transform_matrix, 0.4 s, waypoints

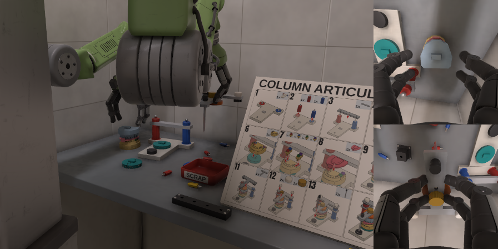R 576 -162 191, 26 -4 -97, 13 99 0, 22, tips 19 -18 147, 18 20 146, -18 19 146, -18 -18 146. L 620 113 93, 0 0 -100, 11 99 0, 73, tips 19 45 146, 18 -45 146, -18 -45 147, -18 45 146. Base. Camera -383 -356 364, 93 26 -25, 27 -96 1
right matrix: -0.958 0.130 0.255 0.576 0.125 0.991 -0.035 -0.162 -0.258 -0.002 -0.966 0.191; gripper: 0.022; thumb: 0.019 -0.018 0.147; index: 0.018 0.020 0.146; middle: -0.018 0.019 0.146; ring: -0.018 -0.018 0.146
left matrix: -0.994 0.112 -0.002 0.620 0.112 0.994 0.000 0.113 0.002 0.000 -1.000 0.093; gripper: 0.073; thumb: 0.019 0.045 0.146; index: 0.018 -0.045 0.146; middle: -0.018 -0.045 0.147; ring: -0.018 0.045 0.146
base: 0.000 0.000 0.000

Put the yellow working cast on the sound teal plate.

right matrix: -0.957 0.130 0.258 0.576 0.125 0.991 -0.036 -0.162 -0.261 -0.003 -0.965 0.192; gripper: 0.007; thumb: 0.019 0.003 0.138; index: 0.017 -0.012 0.131; middle: -0.019 -0.013 0.130; ring: -0.019 0.013 0.129
left matrix: -0.994 0.112 -0.002 0.620 0.112 0.994 0.002 0.113 0.002 0.001 -1.000 0.015; gripper: 0.074; thumb: 0.019 0.044 0.146; middle: -0.018 -0.046 0.147
